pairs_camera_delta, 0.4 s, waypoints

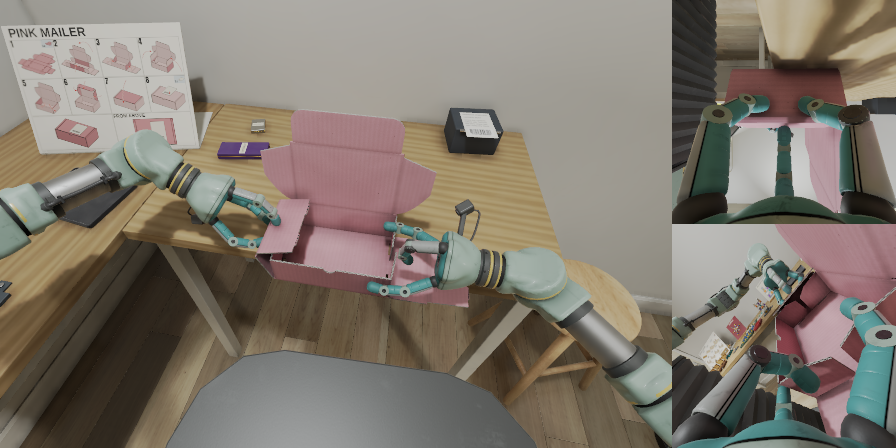R 82 41 559, -96 -18 21, 8 52 85, 96, tips 0 26 97, 65 36 146, -58 33 150. L -131 5 630, 81 49 31, -10 -40 91, 38, tips 0 27 146, 24 -13 147, -23 -13 146. Base. Head 8 48. Camera 1339, 0 -67 -75

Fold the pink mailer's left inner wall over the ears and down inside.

R: position x=+0 y=+9 z=+8 rotation rx=-1.4 ry=-0.2 rz=+0.3 grip=-3 thumb thumb_x=+0 thumb_y=+0 thumb_z=-1 index index_x=-5 index_y=+2 index_z=+2 middle middle_x=+2 middle_y=+0 middle_z=+0 | L: position x=+8 y=+0 z=-2 rotation rx=-0.1 ry=-0.2 rz=+0.1 grip=+1 thumb thumb_x=+0 thumb_y=+0 thumb_z=+0 index index_x=+0 index_y=-1 index_z=+0 middle middle_x=+0 middle_y=+0 middle_z=+0 | base forward=+0 left=+0 turn_left=+0.0
